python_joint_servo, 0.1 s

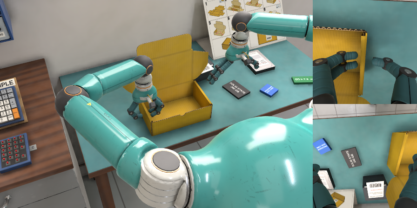R joints 107 73 -76 100 99 -87 -40, 523 -240 139, 1 1 -100, -1 100 1, 126, tips 0 -102 126, 12 102 129, -12 100 130. L joints 109 54 -86 94 94 -78 -27, 528 123 62, 0 0 -100, 1 100 0, 28, tips 0 23 129, 12 -22 130, -12 -22 130. Torso joints 407. Base. Camera -316 375 952, 69 -24 -69, -36 -93 -4
right.servo_j([1.873, 1.274, -1.328, 1.742, 1.723, -1.522, -0.692])
right.gripper.move(0.126)
right.move_thumb(0.000, -0.102, 0.126)
right.move_index(0.012, 0.102, 0.129)
right.move_middle(-0.012, 0.100, 0.130)
left.servo_j([1.906, 0.944, -1.500, 1.649, 1.648, -1.366, -0.469])
left.gripper.move(0.028)
left.move_thumb(0.000, 0.023, 0.129)
left.move_index(0.012, -0.022, 0.130)
left.move_middle(-0.012, -0.022, 0.130)
torso.move(0.407)
base.move(0.000, 0.000, 0.000)

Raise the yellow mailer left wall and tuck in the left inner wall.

right.servo_j([1.873, 1.272, -1.328, 1.741, 1.722, -1.522, -0.691])
right.move_thumb(0.000, -0.102, 0.125)
right.move_index(0.012, 0.103, 0.128)
right.move_middle(-0.012, 0.102, 0.128)
left.servo_j([1.940, 0.979, -1.470, 1.661, 1.687, -1.418, -0.486])
left.move_thumb(0.000, 0.022, 0.129)
left.move_index(0.012, -0.022, 0.131)
base.move(0.000, 0.000, -0.001)
